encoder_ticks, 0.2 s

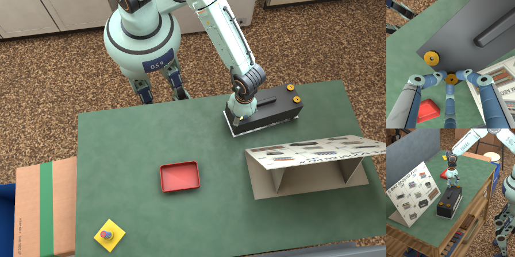R joints -12 36 95 -1 44 4, 522 113 117, 0 1 -100, 99 14 0, 19, tips 0 -17 146, 16 11 146, -14 7 146. Torso joints 321. Base. Camera 850 -241 1097, -35 18 -92, 51 86 -3
1911,2463,3133,2041,2551,2098,19,0,-17,146,16,11,146,-14,7,146,321,0,0,2048

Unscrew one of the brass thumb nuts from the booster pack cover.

1908,2459,3138,2041,2547,1766,4,0,-7,142,5,-1,139,0,4,139,321,0,0,2048
